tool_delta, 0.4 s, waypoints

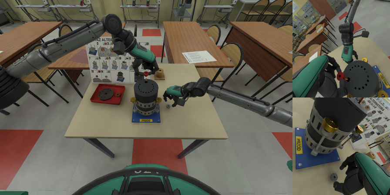R 135 492 358, 0 100 1, -70 0 72, 22, tips 15 21 125, 15 73 125, 6 44 74, -10 40 66, -21 39 60. L -1 305 371, 0 100 -1, -99 0 -16, 9, tips 18 -30 107, 18 -62 108, 7 -45 64, -10 -42 57, -22 -41 52. Base. Head 0 48. Camera 1364, 0 78 63, 100 0 0

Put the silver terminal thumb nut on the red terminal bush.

R502498523500500500501t500500500i500501501m500500500r500500500l500500500 L500501512500500501491t500498499i501505498m500500500r500500500l501500500 B500500500
